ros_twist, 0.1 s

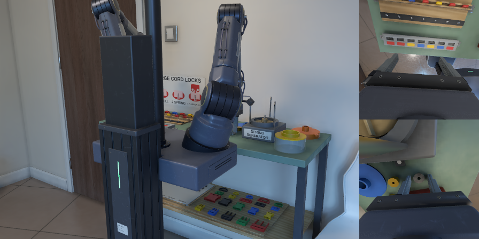R 415 -63 13, 0 0 -100, -100 0 0, 44. L 332 416 197, 0 0 -100, 0 -100 0, 110. Base. Camera -914 -741 442, 78 57 -24, 58 -81 -2

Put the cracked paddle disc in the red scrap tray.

right_twist: {linear: {x: 0.002, y: 0.000, z: 0.152}, angular: {x: -0.01, y: 0.02, z: 0.17}}
right_gripper: {position: 0.044}
left_twist: {linear: {x: 0.000, y: 0.000, z: 0.000}, angular: {x: 0.00, y: 0.00, z: 0.00}}
left_gripper: {position: 0.110}
cmd_vel: {linear: {x: 0.000, y: 0.000}, angular: {z: 0.00}}
